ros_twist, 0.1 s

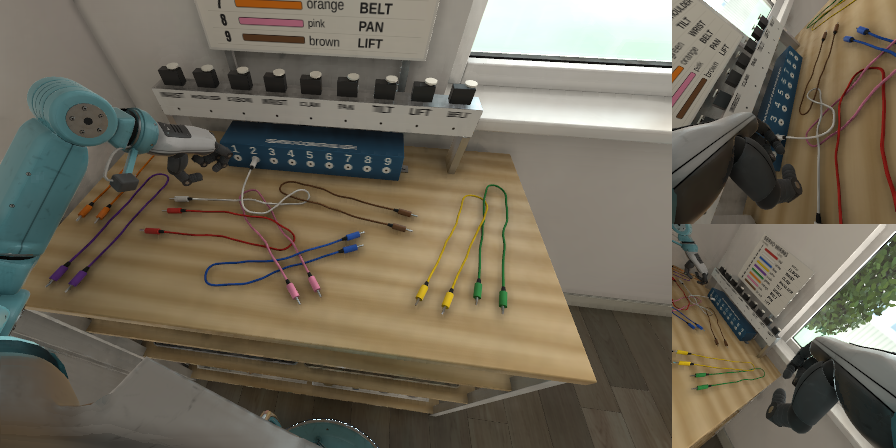R 437 -302 254, 23 22 -95, 76 57 31, 10, tips 18 29 107, 18 64 108, 6 43 74. L 468 415 70, 14 16 -98, -87 49 -5, 10, tips 18 -29 106, 18 -65 107, 7 -43 74. Base. Camera 181 28 451, 56 23 -79, 38 -92 0

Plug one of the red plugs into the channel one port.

right_twist: {linear: {x: 0.000, y: 0.000, z: 0.000}, angular: {x: 0.00, y: 0.00, z: 0.00}}
right_gripper: {position: 0.010}
right_thumb: {thumb_x: 0.000, thumb_y: 0.000, thumb_z: 0.000}
right_index: {index_x: 0.000, index_y: 0.000, index_z: 0.000}
right_middle: {middle_x: 0.000, middle_y: 0.000, middle_z: 0.000}
left_twist: {linear: {x: -0.080, y: 0.098, z: -0.004}, angular: {x: 0.08, y: -0.10, z: 1.31}}
left_gripper: {position: 0.010}
left_thumb: {thumb_x: 0.000, thumb_y: 0.000, thumb_z: 0.000}
left_index: {index_x: 0.000, index_y: 0.000, index_z: 0.000}
left_middle: {middle_x: 0.000, middle_y: 0.000, middle_z: 0.000}
cmd_vel: {linear: {x: 0.000, y: 0.000}, angular: {z: 0.00}}
